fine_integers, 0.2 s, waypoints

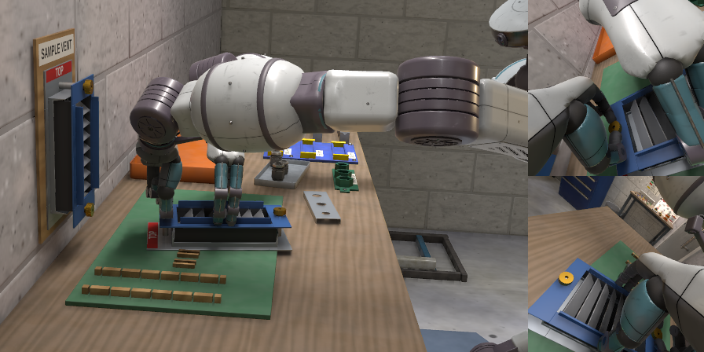R 781 205 70, 3 2 -100, -16 99 1, 97, tips 21 0 153, 30 117 154, 6 118 154. L 892 223 52, 1 -3 -100, -28 96 -3, 6, tips 25 -39 133, 26 -76 135, 9 -54 83. Base. Camera 688 1595 512, 1 -96 -26, -100 -3 5
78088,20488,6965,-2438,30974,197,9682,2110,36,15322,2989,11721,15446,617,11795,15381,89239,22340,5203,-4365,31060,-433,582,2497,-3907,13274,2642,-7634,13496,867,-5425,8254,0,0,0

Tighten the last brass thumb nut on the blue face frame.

78274,20427,5868,-2447,31018,88,8213,2296,2832,15333,2943,9916,15558,548,10790,15418,89337,22353,5041,-3719,31216,-424,0,2649,-5529,12551,2975,-6050,12743,866,-5407,7997,-4,1,4
